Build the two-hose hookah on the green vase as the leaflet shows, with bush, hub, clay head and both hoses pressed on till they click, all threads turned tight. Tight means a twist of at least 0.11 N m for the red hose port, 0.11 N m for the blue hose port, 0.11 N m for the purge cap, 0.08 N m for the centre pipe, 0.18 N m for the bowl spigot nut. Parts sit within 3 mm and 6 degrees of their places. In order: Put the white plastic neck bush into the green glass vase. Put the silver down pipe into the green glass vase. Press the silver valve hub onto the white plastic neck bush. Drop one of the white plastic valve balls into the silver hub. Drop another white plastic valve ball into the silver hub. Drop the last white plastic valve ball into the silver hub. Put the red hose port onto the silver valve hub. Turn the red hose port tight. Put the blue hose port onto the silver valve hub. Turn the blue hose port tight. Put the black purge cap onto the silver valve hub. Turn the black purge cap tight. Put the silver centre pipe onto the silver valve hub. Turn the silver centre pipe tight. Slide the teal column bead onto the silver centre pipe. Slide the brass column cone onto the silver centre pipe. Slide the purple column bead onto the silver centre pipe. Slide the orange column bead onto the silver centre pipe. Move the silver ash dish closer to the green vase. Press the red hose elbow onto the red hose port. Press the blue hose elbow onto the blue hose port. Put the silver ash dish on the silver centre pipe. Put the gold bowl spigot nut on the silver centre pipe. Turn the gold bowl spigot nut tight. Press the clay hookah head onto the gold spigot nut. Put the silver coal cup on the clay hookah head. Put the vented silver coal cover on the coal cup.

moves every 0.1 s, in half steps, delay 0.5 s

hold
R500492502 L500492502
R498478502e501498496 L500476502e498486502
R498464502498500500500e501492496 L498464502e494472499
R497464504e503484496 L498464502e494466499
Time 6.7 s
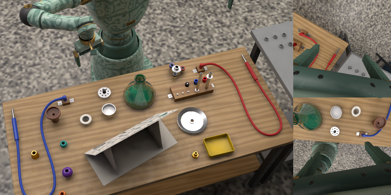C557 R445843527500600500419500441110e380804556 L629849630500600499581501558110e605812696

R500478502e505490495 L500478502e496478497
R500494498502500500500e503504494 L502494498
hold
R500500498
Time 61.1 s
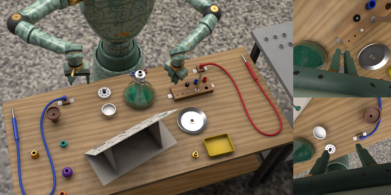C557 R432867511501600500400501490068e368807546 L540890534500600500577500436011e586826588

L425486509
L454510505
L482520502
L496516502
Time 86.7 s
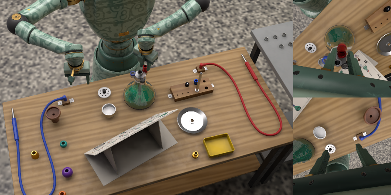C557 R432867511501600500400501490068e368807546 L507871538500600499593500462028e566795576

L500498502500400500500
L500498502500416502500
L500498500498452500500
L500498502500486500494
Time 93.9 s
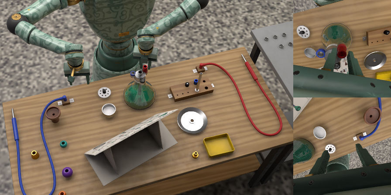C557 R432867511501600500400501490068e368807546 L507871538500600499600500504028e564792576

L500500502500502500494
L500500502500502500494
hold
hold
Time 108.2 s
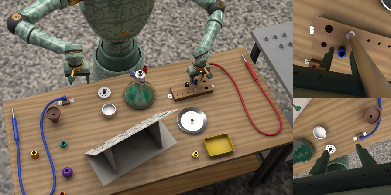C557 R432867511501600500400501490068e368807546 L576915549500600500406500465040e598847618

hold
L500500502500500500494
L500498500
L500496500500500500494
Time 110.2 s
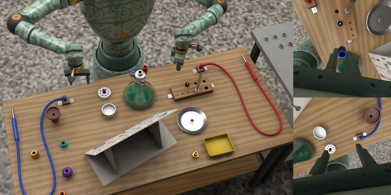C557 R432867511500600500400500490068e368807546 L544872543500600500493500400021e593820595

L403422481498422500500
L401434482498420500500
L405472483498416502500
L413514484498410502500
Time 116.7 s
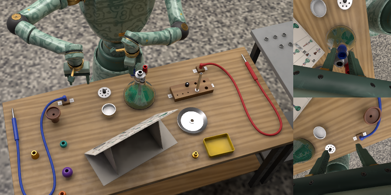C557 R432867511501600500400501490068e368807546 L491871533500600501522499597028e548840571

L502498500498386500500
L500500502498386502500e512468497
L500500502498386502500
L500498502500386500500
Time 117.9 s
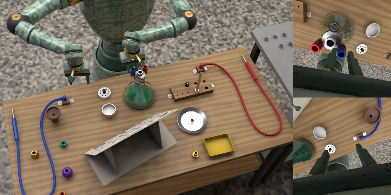C557 R432867511501600500400501490068e368807546 L492871533500600500414500449028e555816569

L500498500498386500500
L500498502500388502500
L500498502500388502500
L500498502498386500500
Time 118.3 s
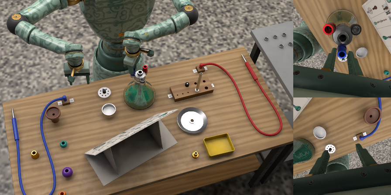C557 R432867511501600500400501490068e368807546 L492871533500600500486500401028e555808569

L500498502498386500500
L500498500498386500500
L500498500500388500500
L500498502500400502500
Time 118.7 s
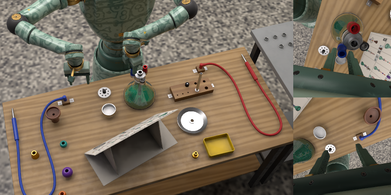C557 R432867511501600500400501490068e368807546 L492870533500600500559500419028e553802569

L500498502498418502500
L500500502500452500500
L500500500500484500494
hold
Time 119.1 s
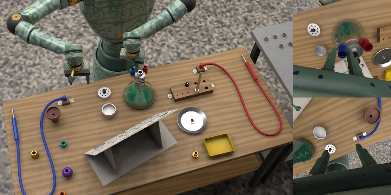C557 R432867511501600500400501490068e368807546 L492870533500600500600500505028e548790571

L500498502500502500494
hold
L500498500500506500494
L500498500500536500500
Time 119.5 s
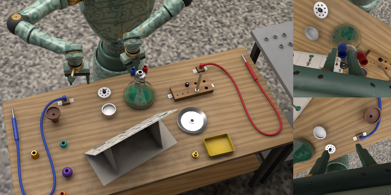C557 R432867511501600500400501490068e368807546 L492871533500600500585500553028e546787572

L500498502500570500500
L500498502500594500500
L498500502502608500500
L498500502502612500500
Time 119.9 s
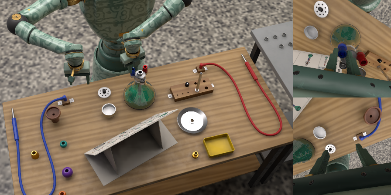C557 R432867511501600500400501490068e368807546 L492871533500600500585500552021e546787572

L500500500502614500500e513538494
L500500500502616500500
L500500502500614500500
L500500500500612500500
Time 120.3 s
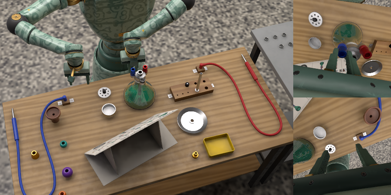C557 R432867511501600500400501490068e368807546 L492871533500600500600500497021e551794570

L500500500502614500500
L500500500502614500500
L500500500500614500500
L500500500500614500500
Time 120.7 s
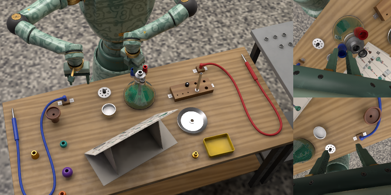C557 R432867511501600500400501490068e368807546 L492871533500600500561500421021e554803569

L500500500500614500500
L500500500500614500500
L500500500500614500500
L498500498500614500500
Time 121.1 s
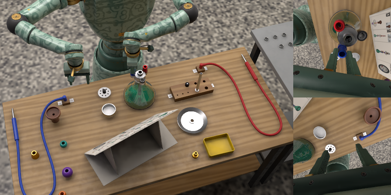C557 R432867511501600500400501490068e368807546 L492871533500600500478500403021e555812569

L498500498500616498500
L498500498500614500500
L498500498500614500500e490542503
L498500500500616500500
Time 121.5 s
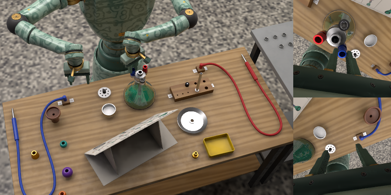C557 R432867511501600500400501490068e368807546 L492871534499600500411499455021e555821569

L496500500500614500500
L496500498502614500500e480540504
L496500500502612500500
L496500500500600500500
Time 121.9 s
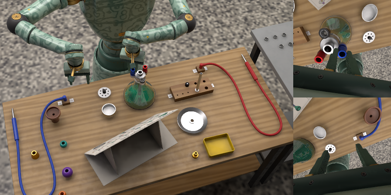C557 R432867511501600500400501490068e368807546 L492871534500600500409500540021e554829570

L496500500500584500500
L496500500500550500500
hold
L496500500500502502500
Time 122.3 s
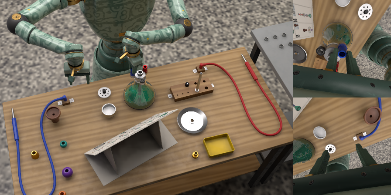C557 R432867511501600500400501490068e368807546 L492871533500600501473500596021e550837571

hold
hold
L496500500500500500510
L496500500500500500507
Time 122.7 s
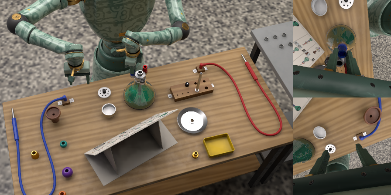C557 R432867511501600500400501490068e368807546 L492871533500600500523500597021e549840571

hold
hold
L498498502500494500500
L498498502500466500500
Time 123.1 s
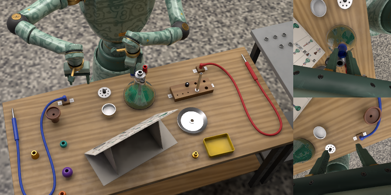C557 R432867511501600500400501490068e368807546 L492871533500600500524500597029e549840571

L500498502500434502500e510486497
L502500502498412502500
L500500502498400500500
L500498500500394500500
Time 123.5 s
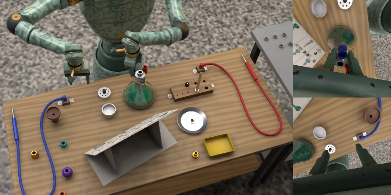C557 R432867511501600500400501490068e368807546 L492871533500600500522500598028e548840571

L500498500500394500500e512468497
L500498502498394500500
L500498502498394500500
L500498500498394500500
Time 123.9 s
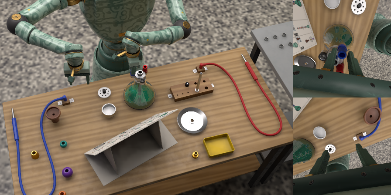C557 R432867511501600500400501490068e368807546 L492871533500600500470500595028e551837571

L500498500498394502500
L502498502498394502500
L502498502500394500500
L500498502500394500500e500470498
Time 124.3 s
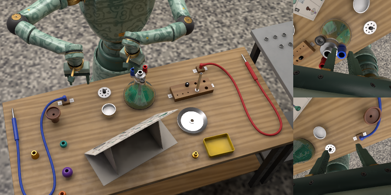C557 R432867511501600500400501490068e368807546 L492871533500600500406500533028e554827569

L498498500498394500500
L500500500498394500500
L500498502500394500500
L500498502500394500500
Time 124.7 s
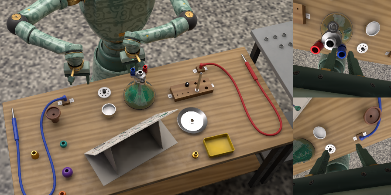C557 R432867511501600500400501490068e368807546 L492871533500600500412500453028e555818569

L500498502498392500500
L500498502498394502500
L500498500498394502500
L500498500500394500500
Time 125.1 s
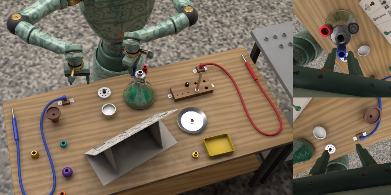C557 R432867511501600500400501490068e368807546 L492871533500600500474500404028e555811569

L500498502500396500500
L500498502498406500500
L502498500498422500500
L502498500500456500500
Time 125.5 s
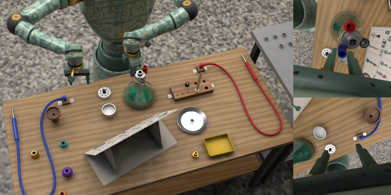C557 R432867511501600500400501490068e368807546 L492871533500600499553500415028e554803569

L500500502500486500494
hold
L500498502500500500494
hold
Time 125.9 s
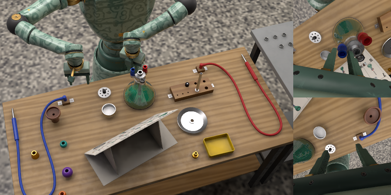C557 R432867511501600500400501490068e368807546 L492871533500600499596500471028e551795570

L500498500500506500494
L500498500500534500500
L500498500500566500500
L500498500502588500500
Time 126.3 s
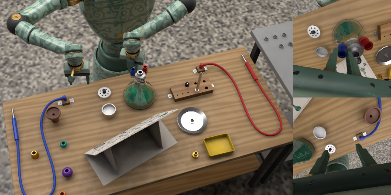C557 R432867511501600500400501490068e368807546 L492871533500600500597500477021e551795570

L500498500502600500500
L500498500500604500500
L500498500500606500500
L500500500502608500500
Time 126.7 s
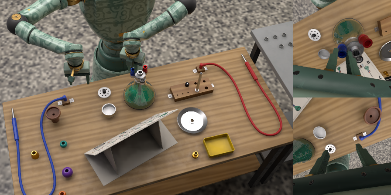C557 R432867511501600500400501490068e368807546 L492871533500600500588500453021e552798570

L500500500502606500500
L500500500500606500500
L500500500500606500500
L500500500500606500500
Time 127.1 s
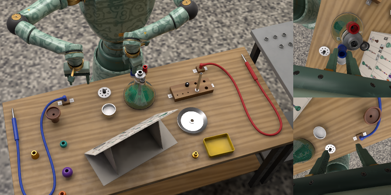C557 R432867511501600500400501490068e368807546 L492871533500600500528500404021e554806569

L500500500500606500500
L500500500502606500500
L498500500502606500500
L498500500500606500500
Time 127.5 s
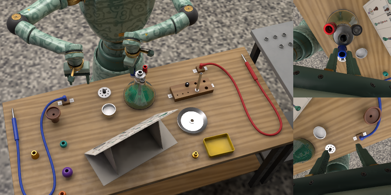C557 R432867511501600500400501490068e368807546 L492871533500600500458500409021e555812569

L498500500500608500500
L498500500500606500500
L498500500500606500500
L498500500500606500500e487540506
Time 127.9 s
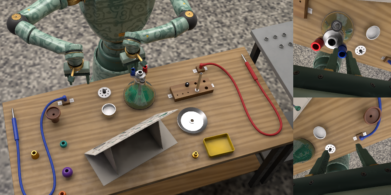C557 R432867511501600500400501490068e368807546 L492871533500600500402500479021e555822569

L496500500502606500500
L496500500502606500500
L496500500500606500500
L496500500500596500500
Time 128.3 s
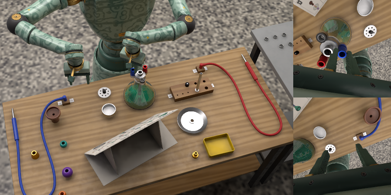C557 R432867511501600500400501490068e368807546 L492871533500600500418500558021e554829570

L496500500502578500500e482530504
L496498500502544502500
L496498500500514502500
hold
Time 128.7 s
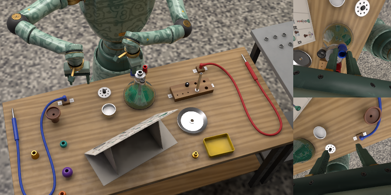C557 R432867511501600500400501490068e368807546 L492871533500600500486500599021e551837571

hold
L496498500500500500510
L496498500500500500507
hold
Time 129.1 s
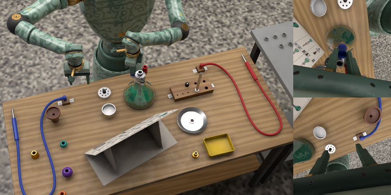C557 R432867511501600500400501490068e368807546 L492871533500600500523500597021e549841571

L498500502
L500500502498482500500
L500500502498450500500
L500498502500422500500
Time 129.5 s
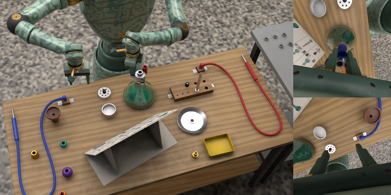C557 R432867511501600500400501490068e368807546 L492871533500600501523499597028e548841571

L500498502500404500500
L500498500498396502500e514470496
L500498500498394502500
L500500502498394500500
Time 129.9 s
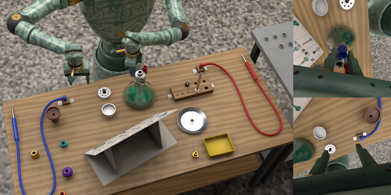C557 R432867511501600500400501490068e368807546 L492871533500600500512500599028e549841571

L500500502498394500500
L500498502500394502500
L500498502500392502500e508472497
L502498502498394500500
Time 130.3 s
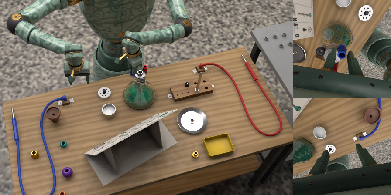C557 R432867511501600500400501490068e368807546 L492871533500600500434500575028e552832570

L500498502498394500500
L500498500500394500500
L500498500500394500500
L500498502498394500500
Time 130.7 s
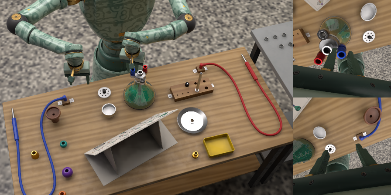C557 R432867511501600500400501490068e368807546 L492871533499600500400499503028e554824569

L500498502498394500500
L500498502498394500500
L500498500498394500500
L500498500500394502500
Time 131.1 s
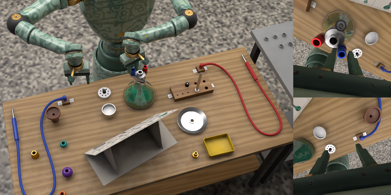C557 R432867511501600500400501490068e368807546 L492871533500600500430500429028e555816569

L500498502500394502500
L502498502498394500500
L500498502498394500500
L500498500500400500500
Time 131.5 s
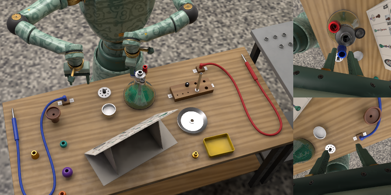C557 R432867511501600500400501490068e368807546 L492871533500600499504499400028e554807569

L500498500500412500500
L500498502498438500500
L500500502500472502500
L500498500500496502494
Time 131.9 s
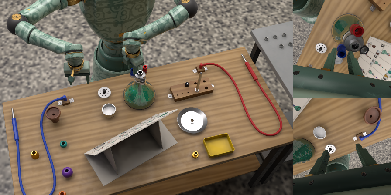C557 R432867511501600500400501490068e368807546 L492871533500600499576499435028e552799570

hold
L500498502500500500494
hold
L500500502500500500494
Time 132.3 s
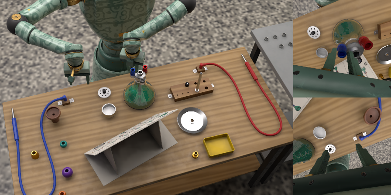C557 R432867511501600500400501490068e368807546 L492871533500600500597500477028e550794570

hold
L500500502500520500500
L500500502500550500500
L500500502500578500500
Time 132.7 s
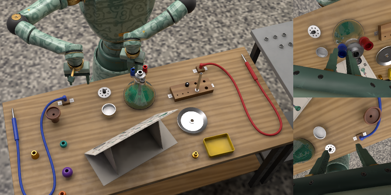C557 R432867511501600500400501490068e368807546 L492871533500600500597500477021e551794570

L500500502502596500500
L500500502502604500500
L500500502500606500500
L500500500500606500500
L500500500502606498500
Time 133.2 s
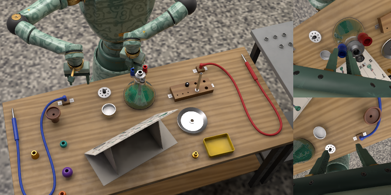C557 R432867511501600500400501490068e368807546 L492871533500600500583500445021e552798570

L500500500502606498500
L500500500500606500500
L500500500500608500500
L500500500500606500500
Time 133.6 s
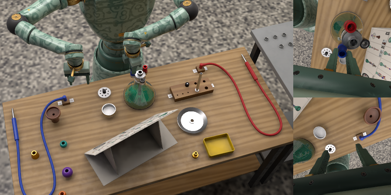C557 R432867511501600500400501490068e368807546 L492871533499600500518500402021e555807569

L500500500502606500500
L500500500502606500500
L500500498500606500500
L498500498500606500500
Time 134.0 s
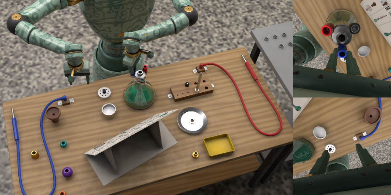C557 R432867511501600500400501490068e368807546 L492871534500600500439500421021e555815569

L498500498500606500500
L498500500500608500500e491542505
L498500502502608500500
L498500502502606500500
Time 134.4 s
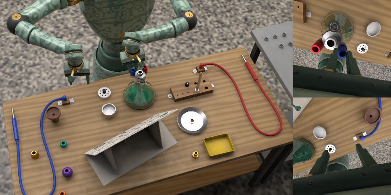C557 R432867511501600500400501490068e368807546 L492871534500600500400500490021e555823569

L498500502500602500500
L500500502500590500500
L500500502502562500500
L500500500500528500500
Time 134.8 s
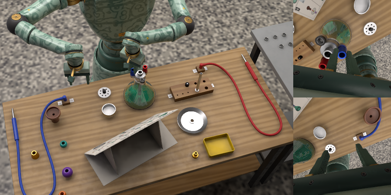C557 R432867511501600500400501490068e368807546 L492871533500600500425500566020e553831570

hold
L500500500500500500504
hold
hold
